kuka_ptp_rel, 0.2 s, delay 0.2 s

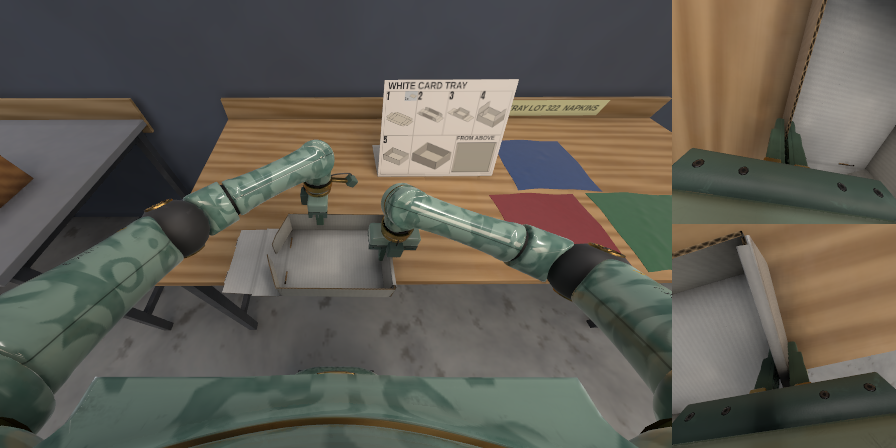R joints 55 32 -72 104 92 -113 104, 418 -132 32, 0 0 -100, -2 -100 0, 12. L joints 67 7 -70 64 95 -112 -2, 525 46 50, -5 1 -100, -100 1 5, 2. Torso joints 344. Base. Head 0 54. Camera 137 0 570, 58 0 -81, 0 -100 0

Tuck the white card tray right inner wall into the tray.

R: PTP_REL {A1 0.06, A2 0.04, A3 -0.03, A4 0.15, A5 0.09, A6 -0.09, A7 0.16}
R: GRIP(8.1)
L: PTP_REL {A1 -0.02, A2 0.04, A3 0.01, A4 0.11, A5 0.01, A6 -0.04, A7 0.07}
L: GRIP(0.0)
